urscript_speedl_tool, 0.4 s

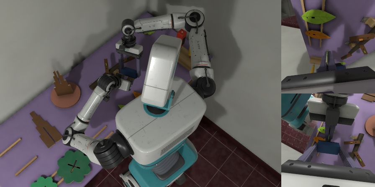R -34 1221 819, 3 95 -32, -88 18 44, 89. L -35 1272 786, 39 78 49, -88 17 43, 3. Base. Camera 1422, 1 87 49, 100 -2 0

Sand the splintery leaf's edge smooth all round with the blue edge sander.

speedl(in_tool([-0.051, 0.002, 0.013, 0.00, 0.04, 0.00]), a=5) # right
rq_move(98) # right
speedl(in_tool([-0.001, -0.001, 0.000, 0.00, -0.05, -0.02]), a=5) # left
rq_move(254) # left
set_base([0.000, 0.000, 0.000])
